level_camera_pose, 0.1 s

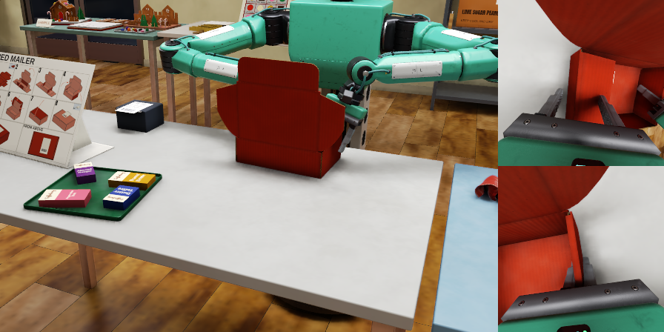R 1 545 1422, -20 90 -40, -89 0 46, 9. L 224 489 1324, -36 93 -7, -82 -28 50, 70. Base. Camera 567, 0 39 92, 100 0 0
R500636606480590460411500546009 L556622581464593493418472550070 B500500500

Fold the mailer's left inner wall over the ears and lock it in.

R500636605479589459411500546000 L555625581474594479414487549060
